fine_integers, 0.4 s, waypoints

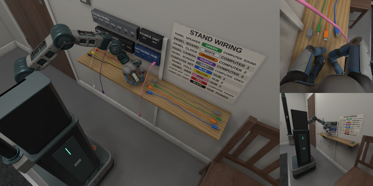R -233 -569 798, -55 -10 -83, 45 80 -40, 20, tips 0 -13 158, 21 0 124, 0 26 158, -26 0 157. Base. Camera -701 50 1693, 36 -49 -80, -80 -60 0
-23296,-56936,79769,-7713,-24771,3703,2048,0,-1350,15755,2068,0,12443,0,2598,15752,-2605,0,15735,0,0,0

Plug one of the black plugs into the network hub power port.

-22783,-57140,79759,-7760,-24745,3668,2127,0,-1378,15738,2080,0,12454,0,2634,15833,-2661,0,15809,22,-1,-2
